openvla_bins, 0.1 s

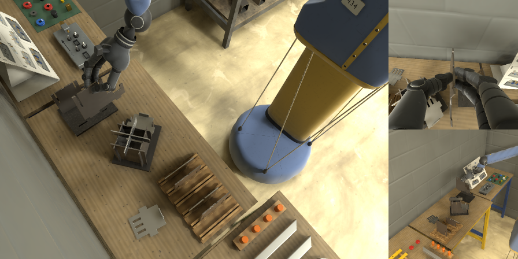R -319 -140 980, -61 66 44, -61 -75 26, 0, tips 0 -11 176, 15 9 178, -15 10 178. Base. Camera 1187, 8 -41 -91

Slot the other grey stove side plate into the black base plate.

116 123 141 128 128 128 0 128 128 128 128 128 128 128 128 128 128 128 128
